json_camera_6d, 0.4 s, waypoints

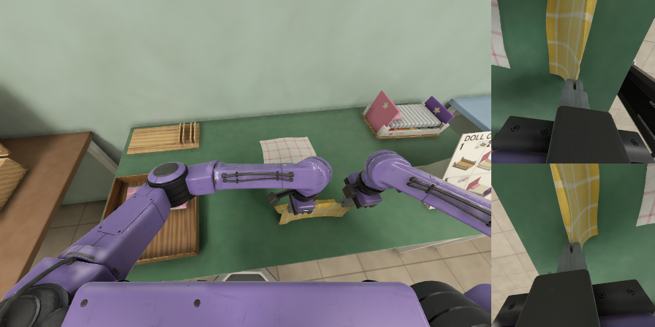R 336 131 604, -1 57 82, -11 -82 56, 2. L 153 147 592, 0 58 81, 11 81 -58, 2. Base. Head 0 55. Camera 683, 0 -57 -82
{"right": {"position": [0.336, 0.131, 0.604], "rotation": [-0.994, 0.089, -0.070, -0.113, -0.818, 0.564], "gripper": 0.002}, "left": {"position": [0.153, 0.147, 0.592], "rotation": [0.994, -0.088, 0.066, 0.110, 0.810, -0.577], "gripper": 0.002}, "base": [0.000, 0.000, 0.000], "head": [0.000, 0.960]}

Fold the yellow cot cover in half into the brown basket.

{"right": {"position": [0.294, 0.083, 0.552], "rotation": [-0.999, 0.028, -0.019, -0.034, -0.819, 0.573], "gripper": 0.004}, "left": {"position": [0.110, 0.087, 0.548], "rotation": [0.999, -0.019, 0.027, 0.031, 0.816, -0.577], "gripper": 0.004}, "base": [0.000, 0.000, 0.000], "head": [0.001, 0.960]}
